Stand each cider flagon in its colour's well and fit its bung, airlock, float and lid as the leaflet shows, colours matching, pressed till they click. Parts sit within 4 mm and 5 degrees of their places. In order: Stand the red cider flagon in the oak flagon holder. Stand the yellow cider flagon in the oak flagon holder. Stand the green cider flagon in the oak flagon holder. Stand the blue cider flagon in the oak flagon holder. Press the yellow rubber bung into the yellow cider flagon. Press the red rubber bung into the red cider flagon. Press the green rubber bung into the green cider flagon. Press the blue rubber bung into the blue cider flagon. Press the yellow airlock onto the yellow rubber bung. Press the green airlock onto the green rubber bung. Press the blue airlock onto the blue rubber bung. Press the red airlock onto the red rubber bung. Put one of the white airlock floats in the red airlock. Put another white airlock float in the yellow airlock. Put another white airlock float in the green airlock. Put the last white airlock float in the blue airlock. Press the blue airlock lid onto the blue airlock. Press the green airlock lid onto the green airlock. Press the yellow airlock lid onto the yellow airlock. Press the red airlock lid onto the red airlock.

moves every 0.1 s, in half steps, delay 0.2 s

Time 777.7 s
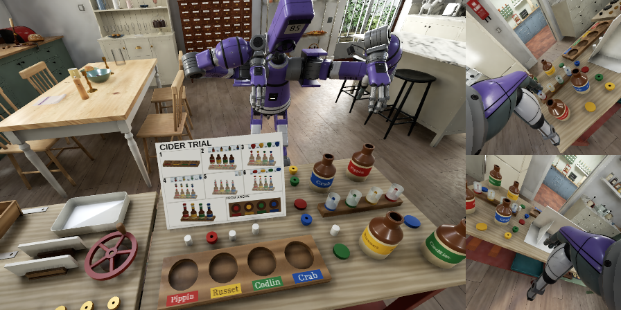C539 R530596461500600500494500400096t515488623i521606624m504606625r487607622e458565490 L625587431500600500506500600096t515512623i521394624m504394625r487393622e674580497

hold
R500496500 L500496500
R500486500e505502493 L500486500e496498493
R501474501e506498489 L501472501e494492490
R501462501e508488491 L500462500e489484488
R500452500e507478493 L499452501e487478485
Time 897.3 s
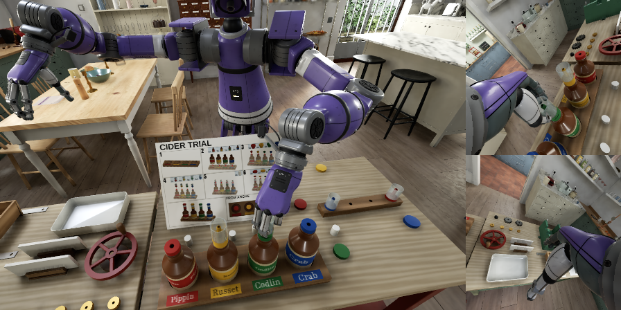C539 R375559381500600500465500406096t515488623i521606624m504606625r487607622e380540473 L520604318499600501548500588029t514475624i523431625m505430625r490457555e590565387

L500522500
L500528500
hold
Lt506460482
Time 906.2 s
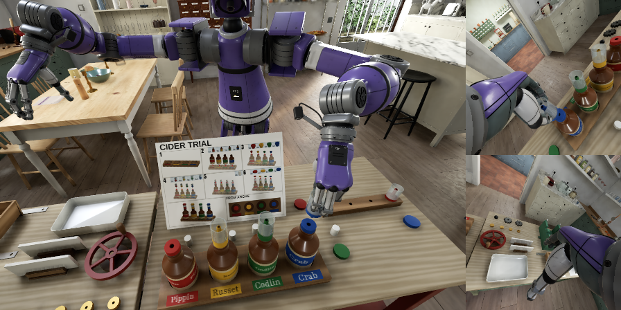C539 R375559381500600500465500406096t515488623i521606624m504606625r487607622e380540473 L548594323500600500522500598029t514477624i523434625m505433625r489457556e608552399

hold
L500502500
hold
hold
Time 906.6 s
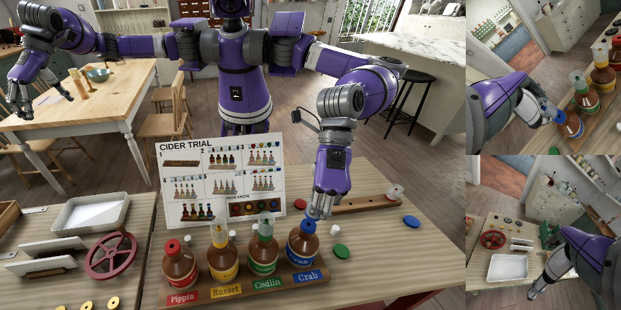C539 R375559381500600500465500406096t515488623i521606624m504606625r487607622e380540473 L548596322500600500521500598029t514477624i523434625m505433625r489457556e608552399

hold
L500504500
L497510500503500500500
L496514498
L496514498
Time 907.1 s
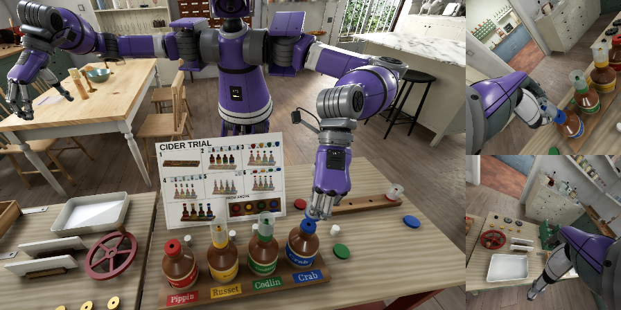C539 R375559381500600500465500406096t515488623i521606624m504606625r487607622e380540473 L548596322500600500521500598029t514477624i523434625m505433625r489457556e607553398

L499516499
L500518500
L500520500
L500520500
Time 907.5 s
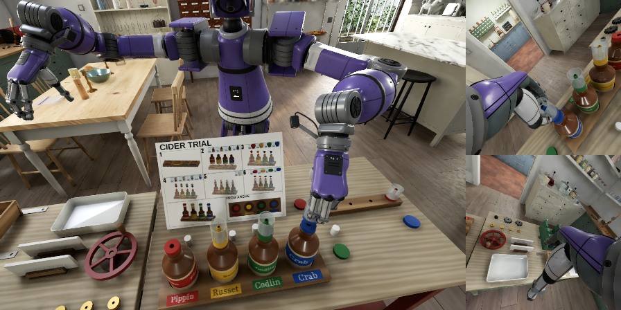C539 R375559381500600500465500406096t515488623i521606624m504606625r487607622e380540473 L547600322500600501521499598029t514477624i523434625m505433625r489457556e607554398

L500520500
L500518500
L500518500
L500518500
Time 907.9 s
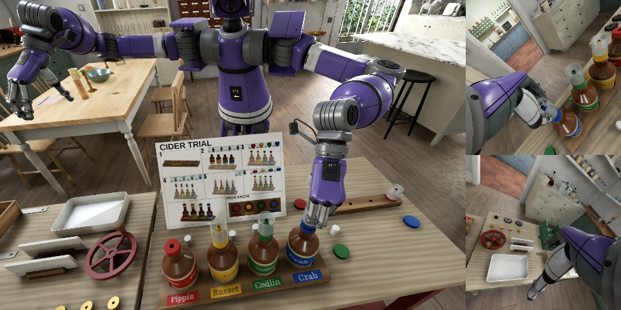C539 R375559381500600500465500406096t515488623i521606624m504606625r487607622e380540473 L547604322500600501522499598029t514477624i523434625m505433625r489457556e607555398

L501522501
L501526501501500499500
L503526500
Lt506459484
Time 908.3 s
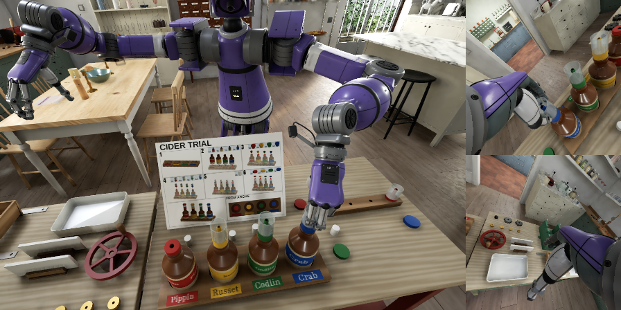C539 R375559382500600500465500406096t515488623i521606624m504606625r487607622e380540473 L547605322500600500521500598029t514478624i522434625m505433625r489457556e607556398

L501514501
L501506501
L501500501
L501496501
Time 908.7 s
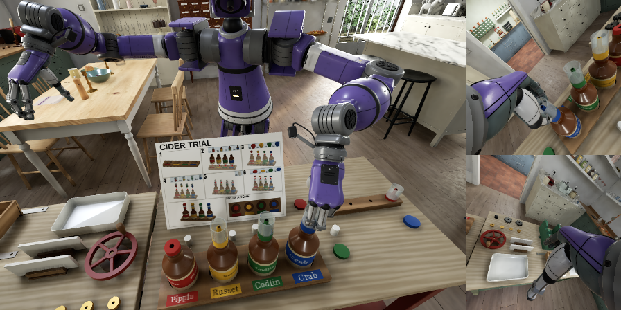C539 R375559381500600500465500406096t515488623i521606624m504606625r487607622e380541473 L547605322500600500521500598029t514478624i522435625m505434625r489457556e607556398

L501496501
hold
hold
hold
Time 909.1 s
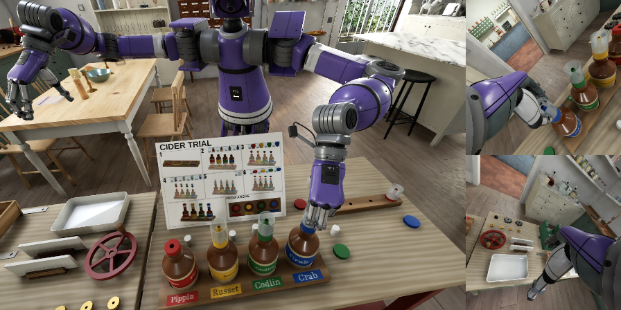C539 R375559381500600500465500406096t515488623i521606624m504606625r487607622e380541473 L547605322501600501522499598029t515478624i523434625m505433625r489457556e607556398

L500500500t503468489i499516495m500515494
L500502500t501489498i500505499m500505499
L499502501t500501500i500499500m500499500
Lt500501500i499499500
Lt500501500i499498500m500499500
L500500500t500502500i500498500m500498500
L500490500t500505500i500494500m500495500r500501502
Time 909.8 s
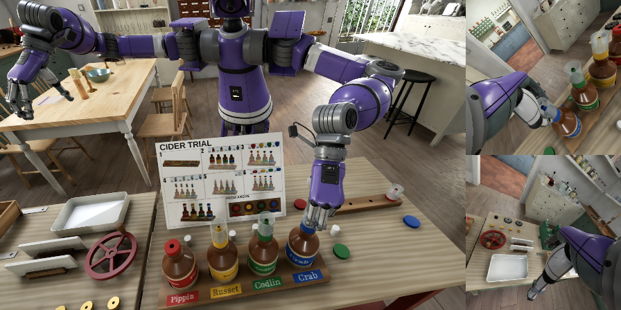C539 R375559381500600500465500406096t515488623i521606624m504606625r487607622e380540473 L547605322500600501521499598034t515480624i523432625m505431625r489457556e607556398

L500474500t500508500i501489500m501488500r500501505
L500460500t500505500i501492500m501491500r501503506
L501456501m501495500r501502506
L505464503t501499500i500499500r500501505
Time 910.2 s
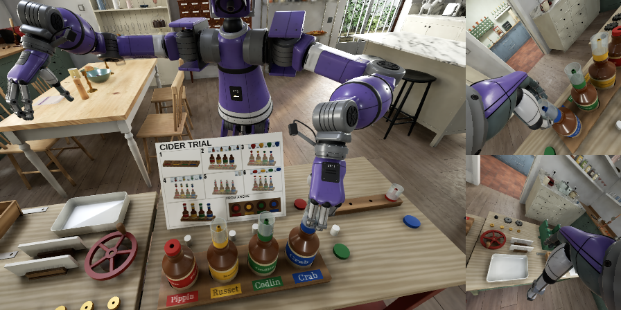C539 R375559381500600500465500406096t515488623i521606624m504606625r487607622e380540473 L547601322500600501521499598048t515486624i523423625m505423625r489458559e607554398

L515478508
L536486519t500499500r500500502
L560488532
L588494548500498500500
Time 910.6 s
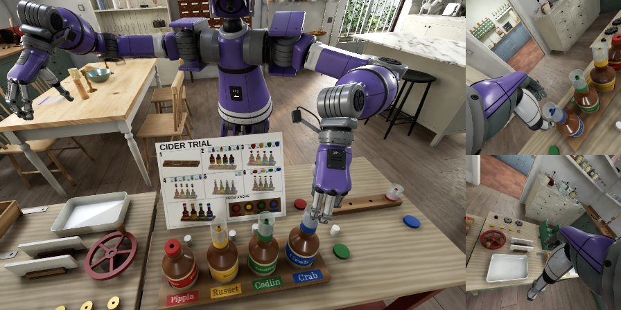C539 R375559381500600500465500406096t515488623i521606624m504606625r487607622e380540473 L549595323501600501522499598050t515486624i523421625m506420625r490460565e610552401

L606504559500496500500
L614516562500496500500
L612528563501494501500
L608540562501492501500
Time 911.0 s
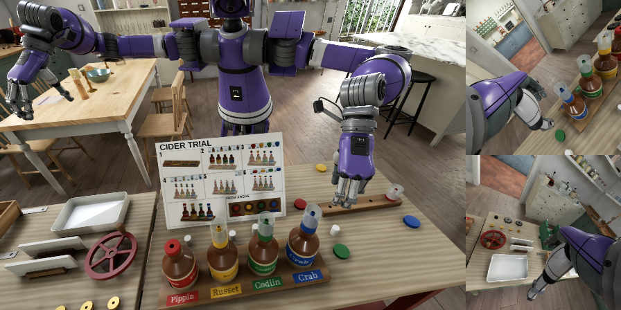C539 R375559381500600500465500406096t515488623i521606624m504606625r487607622e380540473 L569594334501600500520500598050t515486624i523421625m506420625r490460566e622544419

L611548562500490500500e523456589
L608552559500488500500
L607556557500486500500
L607562557500484500500
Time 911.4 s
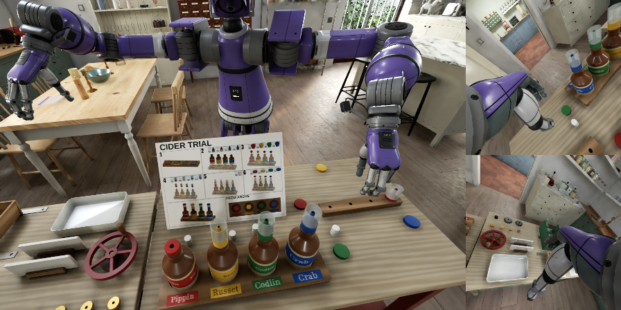C539 R375559381500600500465500406096t515488623i521606624m504606625r487607622e380540473 L591603346500600500514500599050t515486624i523421625m506420625r490460566e627534437

L606562556500482500500
L604562554500480500500
L606564556501478499500e501498523
L599558551500478500500
